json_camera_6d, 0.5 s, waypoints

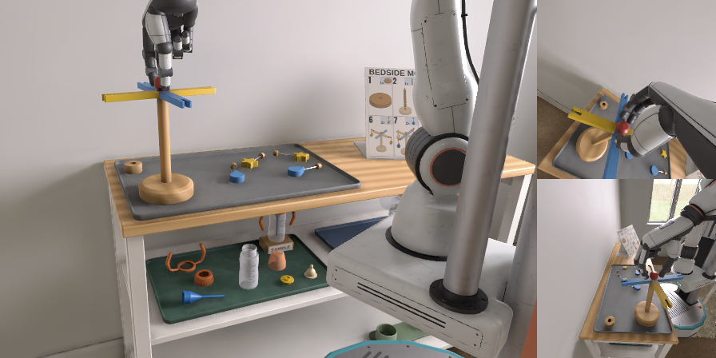R -228 -216 948, -3 93 37, -40 -35 85, 37, tips 22 37 177, 34 95 178, 8 94 177, -14 57 90, -31 56 79. Camera 431, 4 -93 -36
{"arm": {"position": [-0.228, -0.216, 0.948], "rotation": [-0.914, 0.123, -0.386, -0.404, -0.345, 0.847], "gripper": 0.037, "thumb": [0.022, 0.037, 0.177], "index": [0.034, 0.095, 0.178], "middle": [0.008, 0.094, 0.177], "ring": [-0.014, 0.057, 0.090], "little": [-0.031, 0.056, 0.079]}}

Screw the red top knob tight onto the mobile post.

{"arm": {"position": [-0.227, -0.216, 0.948], "rotation": [-0.401, 0.313, -0.861, -0.915, -0.183, 0.360], "gripper": 0.036, "thumb": [0.022, 0.038, 0.177], "index": [0.034, 0.095, 0.178], "middle": [0.008, 0.095, 0.178], "ring": [-0.014, 0.057, 0.094], "little": [-0.030, 0.055, 0.084]}}
